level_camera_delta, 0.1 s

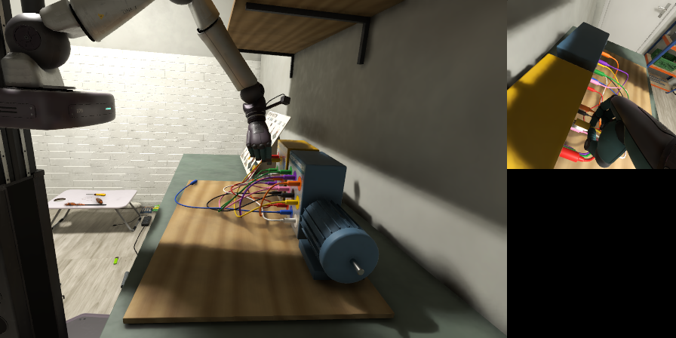R 62 204 834, 25 94 22, 1 23 -97, 0, tips 17 37 105, 19 53 108, 6 44 64, -10 41 57, -21 40 52. Base. Camera 1154, 2 26 97, 100 -6 0

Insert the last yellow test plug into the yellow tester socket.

R509498501500500499500t501505498i501494497m500500502r500501501l500500500
